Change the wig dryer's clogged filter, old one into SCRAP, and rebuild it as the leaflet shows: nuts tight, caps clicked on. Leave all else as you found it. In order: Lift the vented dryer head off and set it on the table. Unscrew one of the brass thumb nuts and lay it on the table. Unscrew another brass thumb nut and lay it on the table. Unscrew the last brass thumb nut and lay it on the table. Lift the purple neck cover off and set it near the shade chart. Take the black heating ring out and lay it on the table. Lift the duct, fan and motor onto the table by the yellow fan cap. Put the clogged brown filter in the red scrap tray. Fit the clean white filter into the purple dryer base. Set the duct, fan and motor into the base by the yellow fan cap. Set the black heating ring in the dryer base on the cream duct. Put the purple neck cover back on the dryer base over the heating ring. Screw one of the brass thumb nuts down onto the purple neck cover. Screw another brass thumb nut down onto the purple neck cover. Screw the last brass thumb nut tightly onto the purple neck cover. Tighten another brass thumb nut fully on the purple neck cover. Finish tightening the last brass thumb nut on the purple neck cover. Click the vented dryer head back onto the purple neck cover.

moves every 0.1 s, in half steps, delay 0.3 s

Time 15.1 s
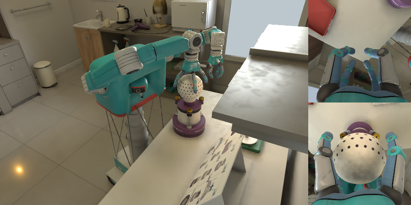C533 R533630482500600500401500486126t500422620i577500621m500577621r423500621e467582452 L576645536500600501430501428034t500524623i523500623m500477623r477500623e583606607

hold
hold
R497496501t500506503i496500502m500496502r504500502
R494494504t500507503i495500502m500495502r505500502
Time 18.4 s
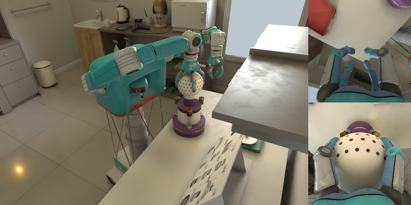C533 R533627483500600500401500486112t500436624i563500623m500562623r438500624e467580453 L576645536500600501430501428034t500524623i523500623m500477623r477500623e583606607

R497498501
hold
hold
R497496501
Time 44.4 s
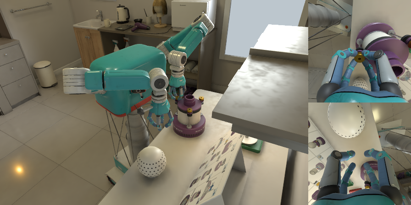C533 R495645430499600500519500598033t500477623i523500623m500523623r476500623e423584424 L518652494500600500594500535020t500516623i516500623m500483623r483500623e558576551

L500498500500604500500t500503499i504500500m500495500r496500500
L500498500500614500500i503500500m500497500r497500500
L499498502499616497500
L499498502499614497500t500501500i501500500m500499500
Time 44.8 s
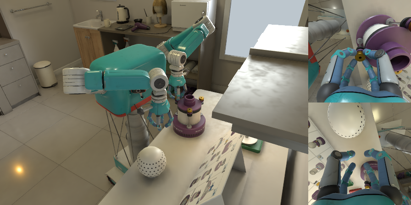C533 R495645430499600500519500598033t500477623i523500623m500523623r476500623e423584424 L518651494499600500599501488026t500520623i519500623m500481623r480500623e562581550

L499498502500616500500i501500500
L499498502500614500500e511526494
L499498502499614497500i501500500
L497498501499616497500r499500500
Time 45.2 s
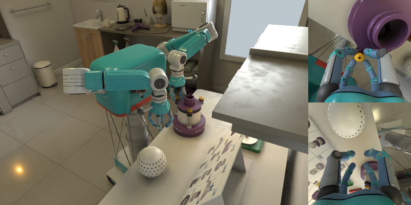C533 R495645430499600500519500598033t500477623i523500623m500523623r476500623e423584424 L518651494499600500555501417031t500522623i521500623m500478623r478500623e565588549

L497496501500616500500
L500496500500616500500
L499498502498616499500
L499498502498614499500e506520496
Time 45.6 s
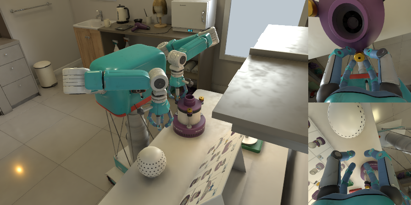C533 R495645430500600500519500598033t500477623i523500623m500523623r476500623e423584424 L518651494500600501473501404031t500522623i522500623m500478623r478500623e567594547

L499498502501616498500
L499498502501618498500
L497498501500616500500
L499498502498616499500
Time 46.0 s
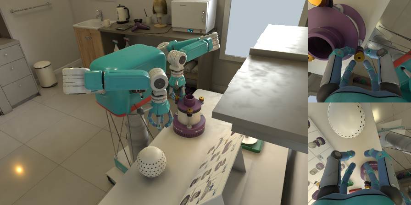C533 R495645430499600500519500598033t500477623i523500623m500523623r476500623e423584424 L518651494500600501409501458032t500522623i522500623m500478623r477500623e569599546

L499498502498616499500
L499498502501616498500
L497498501501616498500
L498498499500616500500e500512496
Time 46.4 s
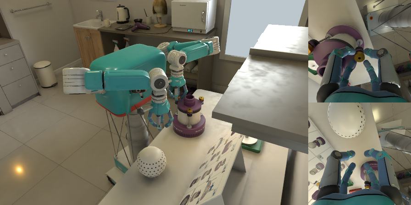C533 R495645430499600500519500598033t500477623i523500623m500523623r476500623e423584424 L518651494501600500409501542032t500522623i522500623m500478623r477500623e570604545

L500498500500616500500
L499496502499614497500
L499498502499606497500
L499498502500568500500
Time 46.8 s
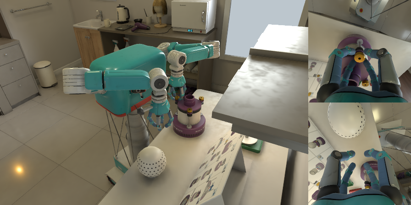C533 R495645430499600500519500598033t500477623i523500623m500523623r476500623e423584424 L518651494500600500474500596031t500522623i522500623m500478623r477500623e570608544

hold
L497496501500504500500
hold
hold
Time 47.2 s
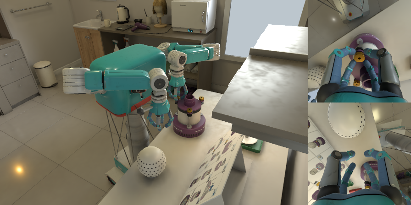C533 R495645430499600500519500598033t500477623i523500623m500523623r476500623e423584424 L518651494500600499534501594031t500522623i522500623m500478623r477500623e570611543

L499498502500496500500t500496500i496500500m500503500r504500500
L499500502500494500500t500495500m500504500r505500500
L497498501500492500500t500495500i495500500m500504500r505500500
L497498501500486500500t500495500i495500500m500504500r505500500
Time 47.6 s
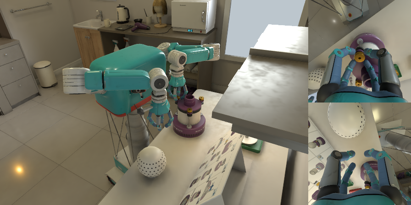C533 R495645430499600500519500598033t500477623i523500623m500523623r476500623e423584424 L518651494500600499535501594031t500522623i522500623m500478623r477500623e570611543

L499498502500470500500t500500499i495500500m500505500r503500500
L499498502500452500500t500497498i496500498m500503498r504500498
L497498501500424500500t500492496i489500494m500511495r512500494
L497496501500400500500t500487494i483500490m500517490r518500490
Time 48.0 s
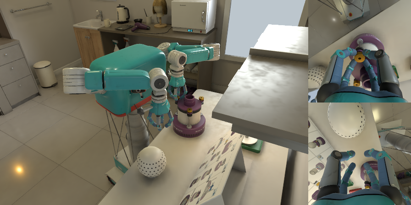C533 R495645430499600500519500598033t500477623i523500623m500523623r476500623e423584424 L518651494500600499525501597024t500518624i518500624m500481623r481500624e570610544

L499496502500388500500t500487494i482500490m500518490r519500490
L499494502500382500500
L499494502499384502500e497472507
L499494502499386502500
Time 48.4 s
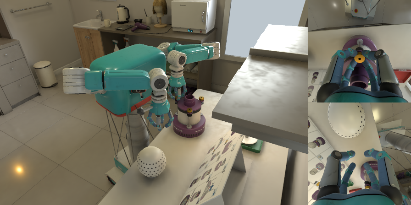C533 R495645430499600500519500598033t500477623i523500623m500523623r476500623e423584424 L518652494501600500465501594019t500516622i516500622m500483622r483500622e570607544

L497494501500384500500
L497494501500384500500
L499494502499384502500
L499494502499384502500
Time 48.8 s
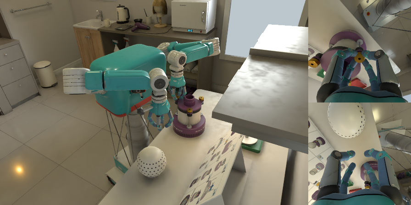C533 R495645430499600500519500598033t500477623i523500623m500523623r476500623e423584424 L518652494501600500406500534019t500516622i516500622m500483622r484500622e569602545

L497494501500384500500
L497494501500384500500e493468508
L497494501500382500500
L497494503500384500500
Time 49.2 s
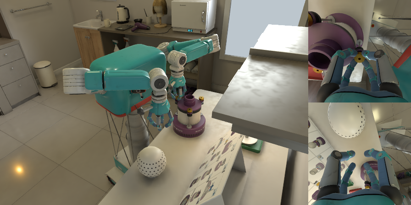C533 R495645430499600500519500598033t500477623i523500623m500523623r476500623e423584424 L518652494500600501413500451019t500516622i516500622m500484622r484500622e568598546

L497494501499386502500
L497494501499384502500
L497494503500384500500
L497494503502384501500e486468507
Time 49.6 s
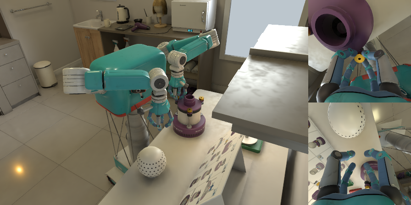C533 R495645430499600500519500598033t500477623i523500623m500523623r476500623e423584424 L518652494500600501482501402019t500516622i516500622m500483622r484500622e567592548

L496494500501384503500
L496494500499384502500
L496494500500384500500
L496494500500384500500e477462508
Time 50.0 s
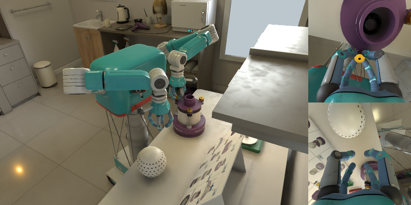C533 R495645430499600500519500598033t500477623i523500623m500523623r476500623e423584424 L518652494499600501563501422019t500516622i516500622m500484622r484500622e564586549

L496494500499386502500
L496492500499392502500
L496494500499432502500
L496494500500476500500
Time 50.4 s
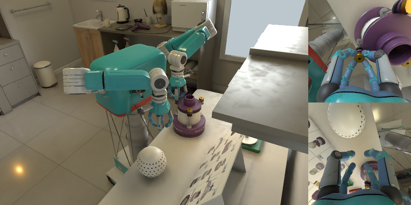C533 R495645430499600500519500598033t500477623i523500623m500523623r476500623e423584424 L518652494500600500600500498019t500516623i516500622m500484622r484500622e560579551

L496494500500496500500
hold
hold
L497496501500500500500
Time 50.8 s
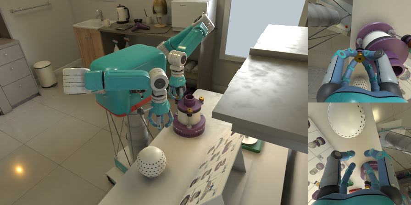C533 R495645430499600500519500598033t500477623i523500623m500523623r476500623e423584424 L518652494500600499592500538019t500516623i516500622m500484622r484500623e558576551

hold
hold
hold
L497498501500500500500
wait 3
L497496501500502500500i483500491m500516492r517500491
L497494501500508500500t500494497i492500496m500508496r509500496
L496494500499516502500t500501500i501500500m500500501r500500501
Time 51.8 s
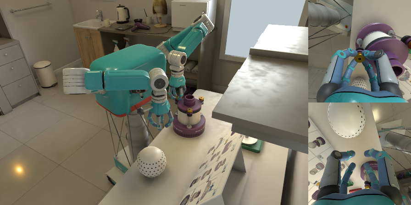C533 R495645430499600500519500598033t500477623i523500623m500523623r476500623e423584424 L518652494500600500592500539019t500516623i516500622m500484622r484500623e558576551

L496494500499532502500t500502500i502500500m500499500r499500500
L496494500498552499500t500502500i502500500m500497500r497500500
L497496501499580497500t500502500i503500500m500496500r497500499
L499496502501604498500t500501499m500497500
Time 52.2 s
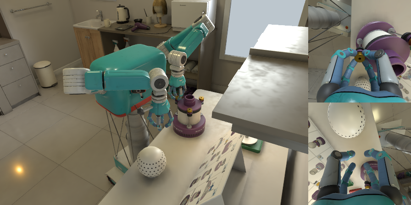C533 R495645430499600500519500598033t500477623i523500623m500523623r476500623e423584424 L518651494499600500596501527023t500519623i518500623m500483623r482500624e559577551

L500498500501612498500
L500498500500616500500t500501500r498500500
L499498502500616500500i501500500m500499500
L499498502498616499500i501500500
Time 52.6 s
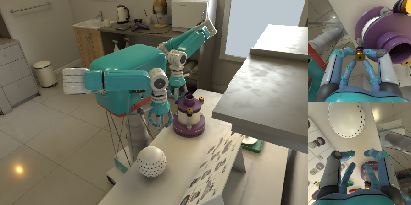C533 R495645430499600500519500598033t500477623i523500623m500523623r476500623e423584424 L518651494499600500591501458028t500521623i520500623m500480623r479500623e563583550

L499498502499616497500t500501500i501500500m500498500
L499498502499616497500i501500500e507520494
L499498502500614500500t500501500
L499498502500616500500
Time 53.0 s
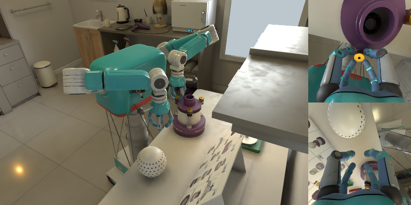C533 R495645430499600500519500598033t500477623i523500623m500523623r476500623e423584424 L518651494500600501526501403030t500522623i521500623m500479623r478500623e566590548

L499498502498616499500
L497498501499616497500
L497496501499614497500
L499498502500616500500
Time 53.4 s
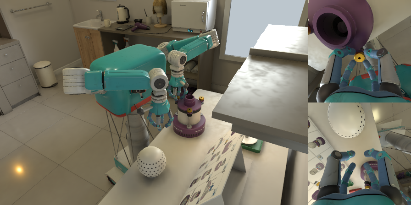C533 R495645430499600500519500598033t500477623i523500623m500523623r476500623e423584424 L518651494500600501443500418032t500522623i522500623m500478623r478500623e568596547

L499498502500616500500
L499498502501618498500e504520495
L499496502499618497500
L497498501500616500500
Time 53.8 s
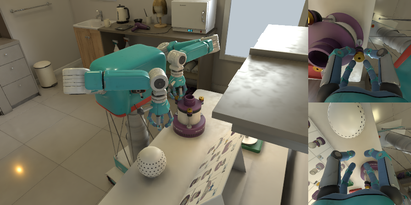C533 R495645430499600500519500598033t500477623i523500623m500523623r476500623e423584424 L518651494500600500401500489032t500523623i522500623m500478623r478500623e569602545

L499498502500614500500
L500498500501616498500
L499498502499616497500
L497498501498614499500
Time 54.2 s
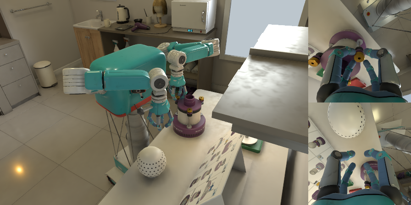C533 R495645430499600500519500598033t500477623i523500623m500523623r476500623e423584424 L518651494500600500428500569031t500523623i522500623m500478622r478500623e570606544

L497498501500616500500e500514496
L499498502501608498500
L499496502501568498500
L499496502500524500500
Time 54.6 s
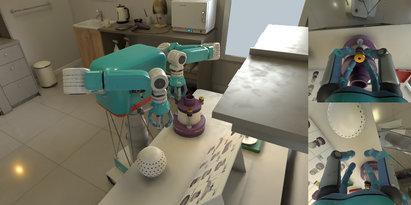C533 R495645430499600500519500598033t500477623i523500623m500523623r476500623e423584424 L518651494500600499506501600032t500523623i522500623m500478622r478500623e570610543

hold
hold
L497498501500498500500t500496500i497500500m500503500r504500500
L497500501500496500500t500495500i496500500
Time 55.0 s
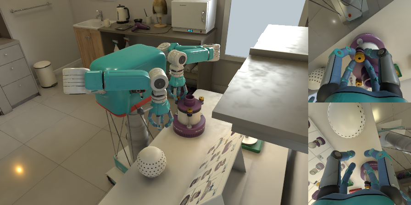C533 R495645430499600500519500598033t500477623i523500623m500523623r476500623e423584424 L518651494500600499536501593032t500523623i522500623m500478622r478500623e570611543

L497498501500492500500t500495500m500503500r504500500
L499498502500484500500t500495500i496500500m500504500r505500500
L500498500500470500500t500495500i496500500r505500500
L497496501500452500500t500501500i496500501m500504501r499500500
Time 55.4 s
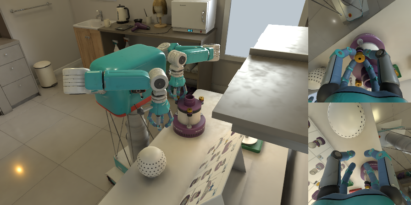C533 R495645430499600500519500598033t500477623i523500623m500523623r476500623e423584424 L518651494500600500533500594025t500518623i519500623m500480622r481500623e570611543

L497496501500424500500t500497498i496500498m500503499r505500498
L497498501500400500500t500491495i489500494m500510495r513500494
L499498502500386500500t500486493i484500491m500515491r519500490
L499496502500384500500t500490496i488500494m500512494r515500493
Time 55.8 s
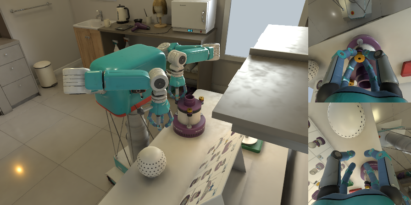C533 R495645430499600500519500598033t500477623i523500623m500523623r476500623e423584424 L518651494500600500496500600022t500518624i517500624m500482624r482500624e570610543

L497496501500384500500e498476506
L497496501499384502500t500491496i488500494
L499496502499384502500
L499496502500386500500
